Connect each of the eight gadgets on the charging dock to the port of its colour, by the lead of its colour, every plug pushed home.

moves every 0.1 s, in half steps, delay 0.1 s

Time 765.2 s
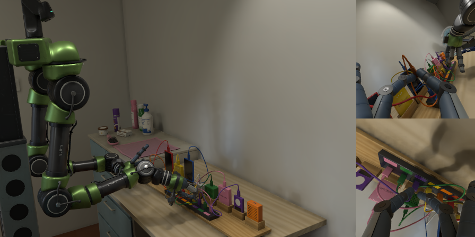C512 R504662613556574536420537547050t500489646i512602630m488510647e384632557 L458643664589470466490562422048t500510646i512397628m488494644e335633657

R474498542
R482500540
R494502536
R503502526
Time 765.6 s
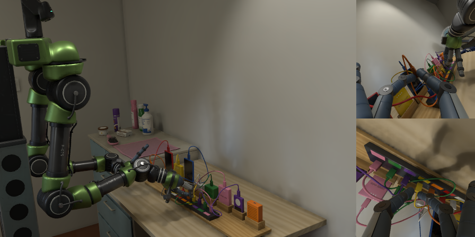C512 R501662620556574536420538547050t500489646i512602630m488510647e387632556 L458643664589470466490562422048t500510646i512397628m488494644e335633657

R508502517
R513504511
R515504510
R515504510
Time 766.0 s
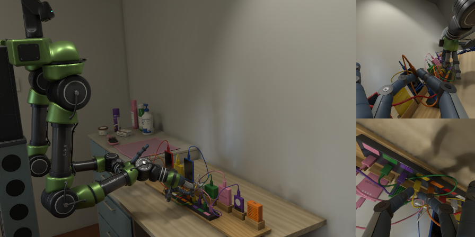C512 R503663623556574536420538547050t500489646i512602630m488510647e390633558 L458643664589470466490562422048t500510646i512397628m488494644e335633657

R511502509
R506506505
R502508502
R502510500m500500499
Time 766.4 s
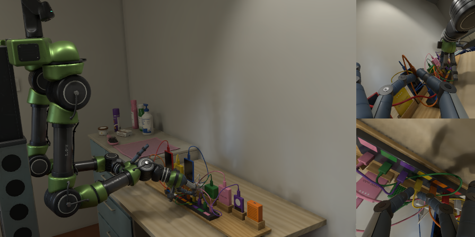C512 R504664624556574537420538547049t500489646i512602630m488509646e391633559 L457643664589470466490562422048t500510646i512397628m488494644e335633657

R502512498m500501500
R502512498m500503501
R500512500m500506503
R500512500t500500499m500509505
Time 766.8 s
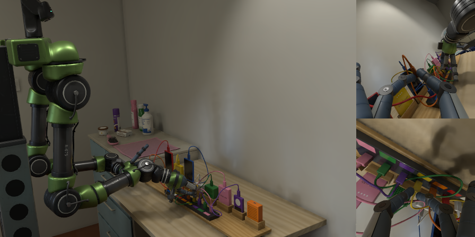C512 R504665624556574537420538547048t500489646i512602630m488507644e391633559 L457643664589470466491562422048t500510646i512397628m488494644e335633657

hold
R502510500t500501499m500511506
R502510500m500513506
Rm500515506
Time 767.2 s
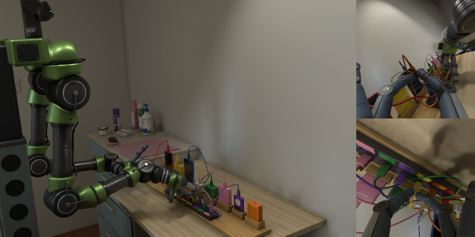C512 R504665624557574537420538547047t500489645i512602630m488506645e391633559 L457643664589470466491562422048t500510646i512397628m488494644e335633657

Rm500518506
Rm500521506
Rm500522506
Rt500499501m500508502
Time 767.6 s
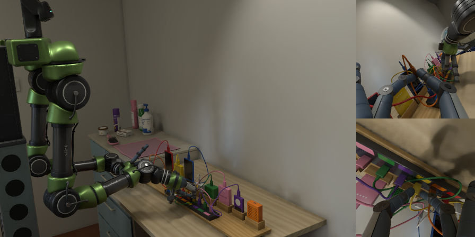C512 R504666624556574537420537547055t500490645i512602630m488523651e391633559 L457643664589470466490562422048t500510646i512397628m488494644e335633657

Rt500498502m500491498
Rt500497503m500486496
Rt500496503m500487496
Rt500487501m500498498
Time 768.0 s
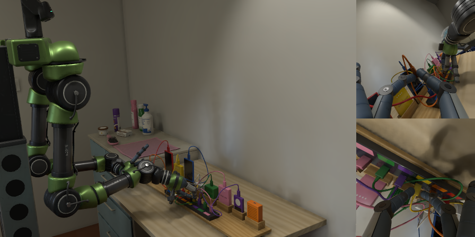C512 R504666624556574536420538547051t500489646i512602630m488513648e391633559 L457643664589470466491562422048t500510646i512397628m488494644e335633657

Rt500484498
Rt500489495m500503499
Rt500499498m500502499
Rt500505500m500501499
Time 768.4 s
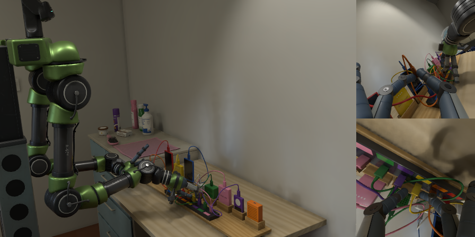C512 R505667624556574536420537547065t500476643i512602630m488515646e391633559 L458643664589470466490561422048t500510646i512397628m488494644e335633657

Rt500506502
Rm500499500
hold
hold
Rt500501500
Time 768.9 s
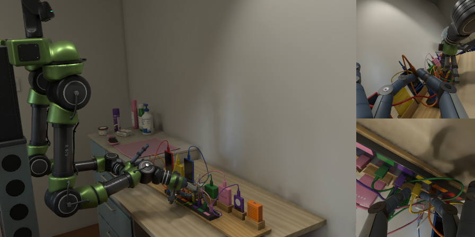C512 R505666624556574536420537547058t500483645i512602630m488514646e391633559 L458643664589470466490562422048t500510646i512397628m488494644e335633657

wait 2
R498500500510508499500
R498502500518514498500
R498506502526520497500
R500508502526520497500
R500506502518516498500
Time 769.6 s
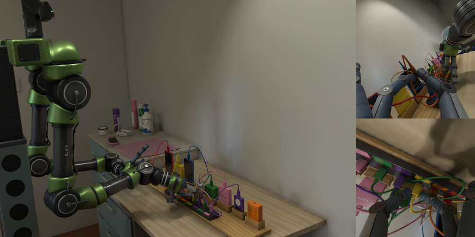C512 R505667624560570539425533557058t500483645i512602630m488514646e391633558 L458643664589470466490562422048t500510646i512397628m488494644e335633657

hold
hold
hold
hold
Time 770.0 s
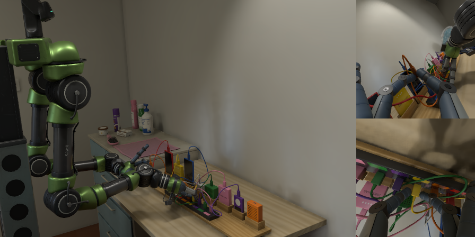C512 R505668624563567540428530563058t500483645i512602630m488514646e391633558 L458643664589470466490562422048t500510646i512397628m488494644e335633657

Rt500503500m500480490
hold
Rt500504500m500479488
Rt500508499m500479488
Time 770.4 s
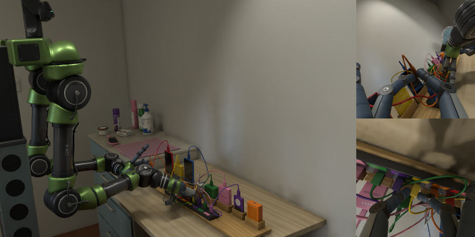C512 R505668625563567540428530563056t500482646i512602630m488508643e391633558 L458643664589470466490561422048t500510646i512397628m488494644e335633657

Rt500512498m500479488
Rt500515496
Rt500518494
Rt500520491
Rt500522488
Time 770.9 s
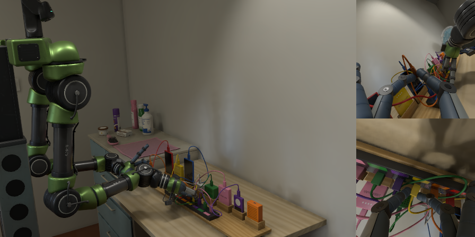C512 R505668624563567540428530563054t500484647i512602630m488508644e391633558 L458643664589470466490562422048t500510646i512397628m488494644e335633657

hold
hold
hold
hold
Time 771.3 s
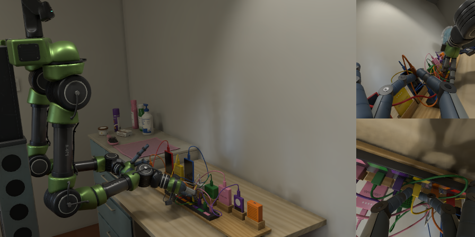C512 R505668624563567540428530563053t500486645i512602630m488511644e391633558 L458643664589470466490562422048t500510646i512397628m488494644e335633657

R498500500
R498504502
R498508502
R498510502
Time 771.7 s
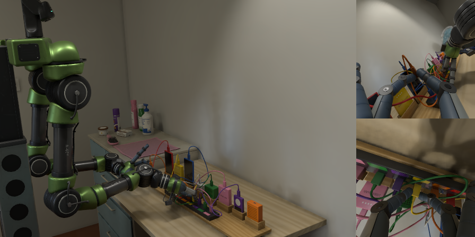C512 R505668625563567540428530563053t500486645i512602630m488510644e391633558 L458643664589470466490562422048t500510646i512397628m488494644e335633657

R496512502
R496514500
R498516500500500502500
R498516500t500500502
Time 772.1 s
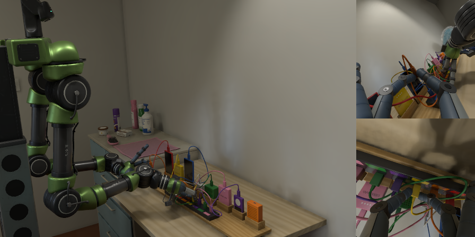C512 R505668625563566540428530563053t500486644i512602630m488510644e391633558 L457643664589470466491562422048t500510646i512397628m488494644e335633657

hold
Rt500501503
R502512496t500508500
R503508494t500515497
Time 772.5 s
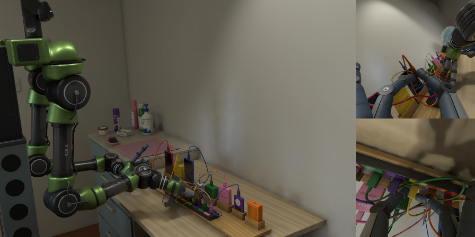C512 R504669626563566541428530563057t500479649i512602630m488504641e391633558 L457643664589470466491561422048t500510646i512397628m488494644e335633657

R503502494t500521492
R503496494
hold
Rt500508494
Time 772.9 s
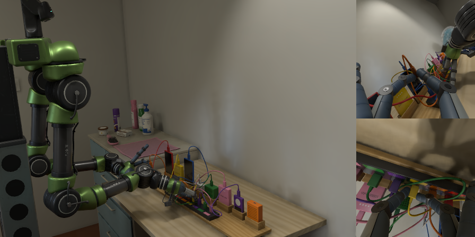C512 R504669625562567540428529563055t500482648i512602630m488506642e391633558 L458643664589470466490561422048t500510646i512397628m488494644e335633657

Rt500510492
R500498496t500511491
Rt500517490
Rt500522490
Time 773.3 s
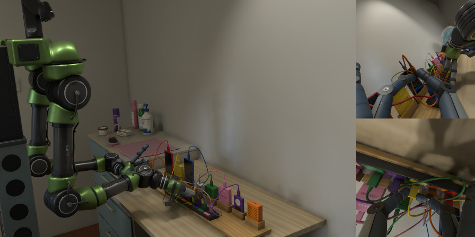C512 R504669625562567541428529563056t500481644i512602630m488506641e391633558 L458643664589470466490561422048t500510646i512397628m488494644e335633657

Rt500525491
hold
hold
hold
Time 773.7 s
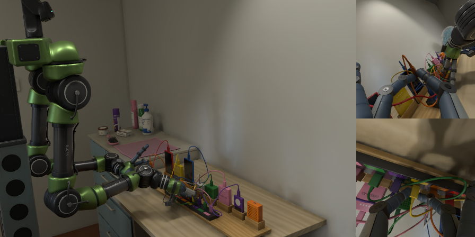C512 R505669625562567540428529563054t500485645i512602630m488509642e391633558 L458643664589470466490561422048t500510646i512397628m488494644e335633657

R498502500
R498504500
R498508502
R498510502
R498512502t500502501
R496512500t500504501
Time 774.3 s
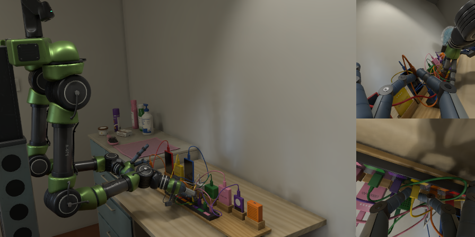C512 R505669625563567540428530563054t500484645i512602630m488508642e391633558 L457643664589470466490562422048t500510646i512397628m488494644e335633657

R498512500t500507500
R500512498t500513497
Rt500519494
Rt500524490
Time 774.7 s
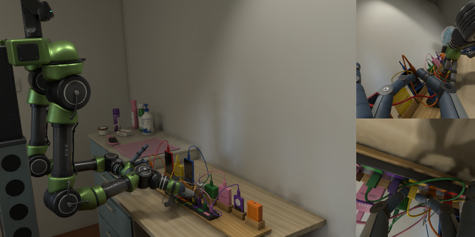C512 R504669626563566540428530563056t500480648i512602630m488504641e391633558 L457643664589470466491561422048t500510646i512397628m488494644e335633657

R502506496
R500502496
R500500498
R500500498
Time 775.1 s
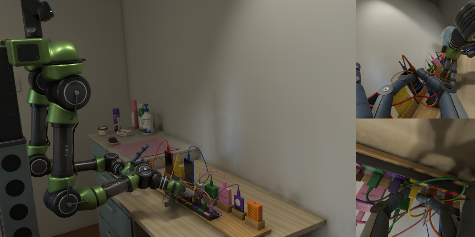C512 R504669625563567540428530563055t500482647i512602630m488506642e391633558 L457643664589470466491562422048t500510646i512397628m488494644e335633657

hold
hold
hold
Rt500491500m500510502
Rt500486499m500515502
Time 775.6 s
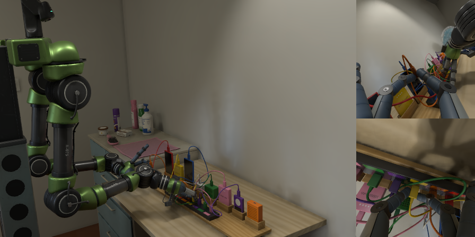C512 R505669625562567540428530563056t500482647i512602630m488507642e391633558 L458643664589470466490562422048t500510646i512397628m488494644e335633657

Rt500483498
Rt500484499m500510501
Rt500489500m500505501
Rt500495503m500501502
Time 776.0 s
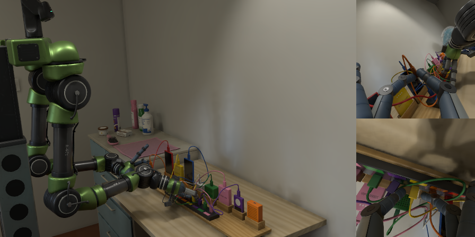C512 R504669625562567540428530563072t500470645i512602630m488517643e391633558 L457643664589470466491562422048t500510646i512397628m488494644e335633657

Rt500496503m500497503
Rm500494502
R502500500m500490500
Rm500491498
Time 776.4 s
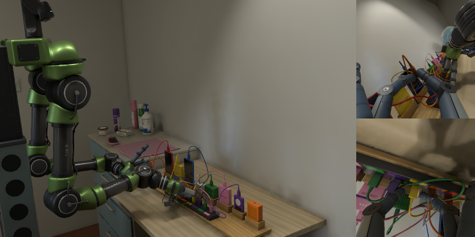C512 R504669625563567540428530563070t500469647i512602630m488512645e391633558 L457643664589470466491562422048t500510646i512397628m488494644e335633657

Rm500499498
Rm500504498
Rt500496501m500508498
Rm500505500
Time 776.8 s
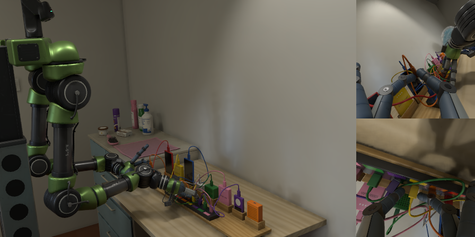C512 R504669625563567540428530563071t500469647i512602630m488512642e391633558 L457643664589470466491561422048t500510646i512397628m488494644e335633657

Rm500502501
R500500498m500499501
R494498495m500498500
R489496491m500498500
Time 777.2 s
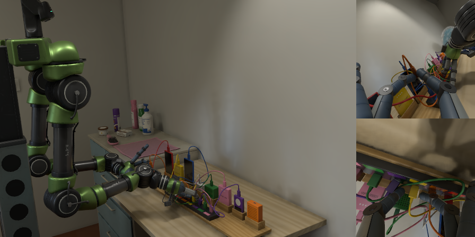C512 R504669625563567540428530563072t500469648i512602630m488514643e391633558 L457643664589470466490561422048t500510646i512397628m488494644e335633657

R481492486t500496501m500499500
R476490481t500495501
R477488474t500495501
R484490464t500495501
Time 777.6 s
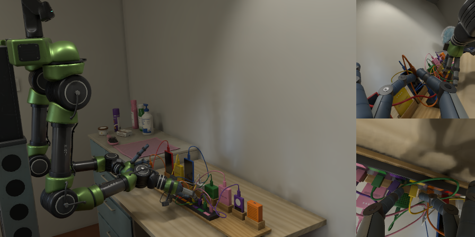C512 R501668622562567540428530563075t500465649i512602630m488513643e388632555 L458643664589470466490561422048t500510646i512397628m488494644e335633657

R498490458t500496501
R512490457m500500501
R518490460m500500502
R520490466m500500503
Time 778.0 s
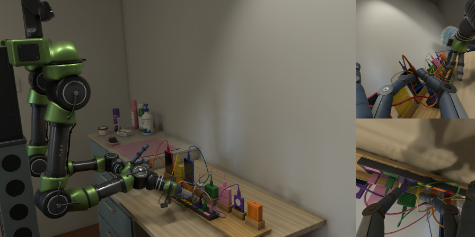C512 R502666615562567540428529563079t500461650i512602630m488513644e384631555 L458643664589470466490562422048t500510646i512397628m488494644e335633657

R515492475
R512496485
hold
hold
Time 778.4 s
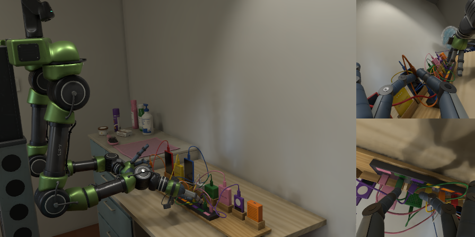C512 R504666612562567540428529563079t500461650i512602630m488513646e383631556 L458643664589470466490562422048t500510646i512397628m488494644e335633657

hold
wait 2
Rt500516496m500503500
Rt500521496
Rt500519496
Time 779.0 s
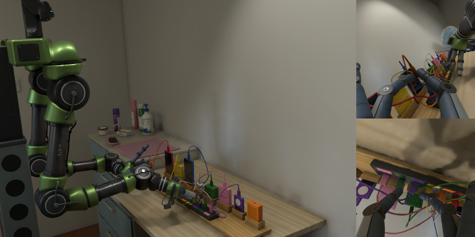C512 R504666612562567540428529563068t500473647i512602630m488515646e383631556 L458643664589470466490562422048t500510646i512397628m488494644e335633657

Rt500511498
hold
hold
hold
hold
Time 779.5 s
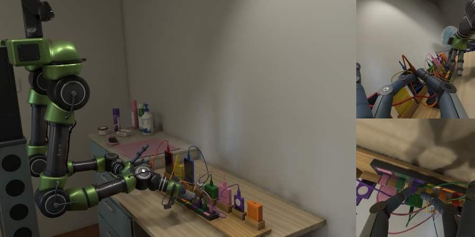C512 R504666612562567540428529563057t500484645i512602630m488516646e383631556 L458643664589470466490562422048t500510646i512397628m488494644e335633657

hold
R508496497502500496500
R518494498505500494500
R526494501505500494500
R527494507
R525498511
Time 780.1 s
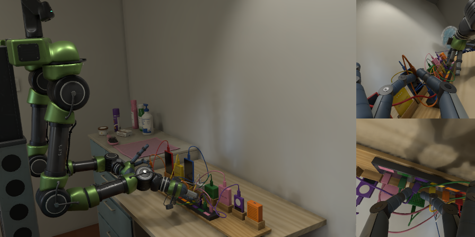C512 R508665612564565542429530563057t500484645i512602630m488516646e385632558 L458643664589470466490562422048t500510646i512397628m488494644e335633657

R519498510
R511498509
R501500508
R495500510
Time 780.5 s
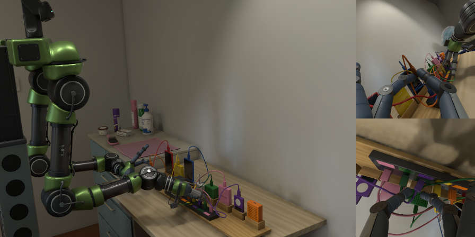C512 R511665614564564542429530563057t500484645i512602630m488516646e387633559 L458643664589470466490562422048t500510646i512397628m488494644e335633657

R491500511
R491500513
R491500511
R493500507
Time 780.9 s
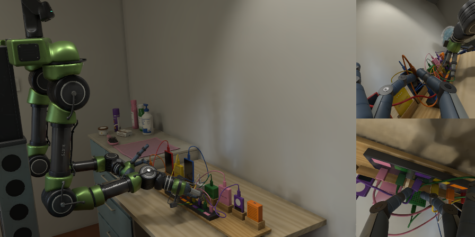C512 R510665616564564542429530563058t500484646i512602630m488516646e388633559 L458643664589470466490562422048t500510646i512397628m488494644e335633657

Rt500501500
R500500500t500502500
R504502496t500503499
R505508494t500504499
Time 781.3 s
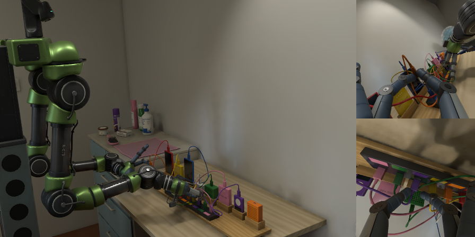C512 R509665616564564542429530563058t500484646i512602630m488516646e388633559 L458643664589470466490562422048t500510646i512397628m488494644e335633657

R502514496
R500516498
R500516500
hold
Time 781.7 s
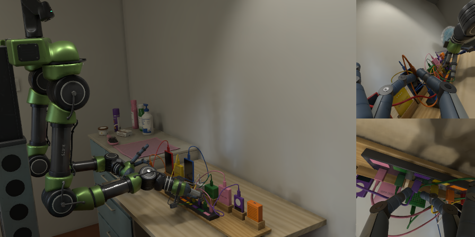C512 R510666616565564542429530564058t500484646i512602630m488516646e388633559 L457643664589470466490562422048t500510646i512397628m488494644e335633657

hold
Rt500505499
R498512502t500506499
Rt500507499
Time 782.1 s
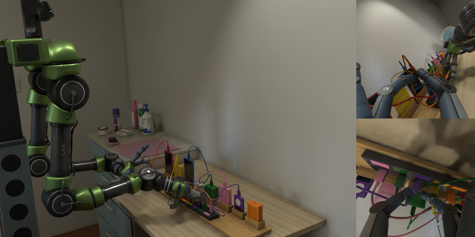C512 R510666616565564542429531564058t500483646i512602630m488516646e388633559 L457643664589470466491562422048t500510646i512397628m488494644e335633657

Rt500508499
Rt500509498
Rt500509498
Rt500509497
hold
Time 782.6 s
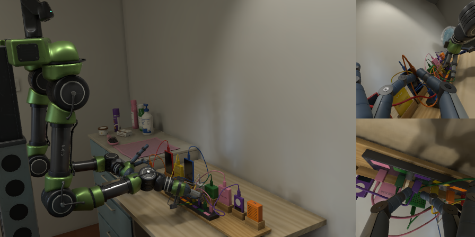C512 R510666616565564542429531564057t500485646i512602630m488516646e388633559 L457643664589470466491562422048t500510646i512397628m488494644e335633657

R500510502t500508496
R498502500t500507497
R496494496t500505498
R493492491t500501500
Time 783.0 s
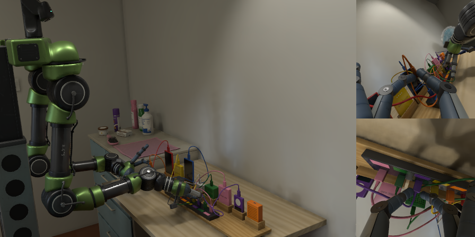C512 R510666616565564542429530563053t500489643i512602630m488516646e388633559 L457643664589470466491562422048t500510646i512397628m488494644e335633657

R489494487t500496502
R486502482t500492504
R488508483t500494502
R493512489t500498500
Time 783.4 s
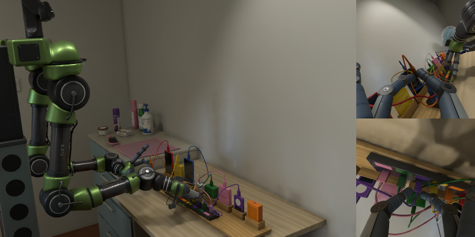C512 R508666613564564542429530563059t500483646i512602630m488516646e385632558 L458643664589470466490562422048t500510646i512397628m488494644e335633657

R502512496t500501499
R508510503
R509504507
R505500509
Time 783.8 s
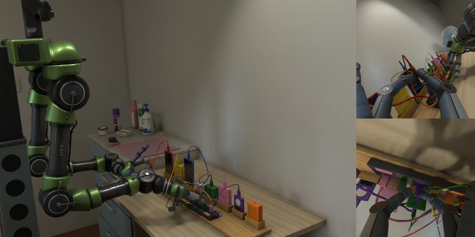C512 R509668613564564542429530563058t500484646i512602630m488516646e386632559 L458643664589470466490562422048t500510646i512397628m488494644e335633657

R499498510m500501501
R495500510t500501500
R495500510m500502501
R497500508m500501500
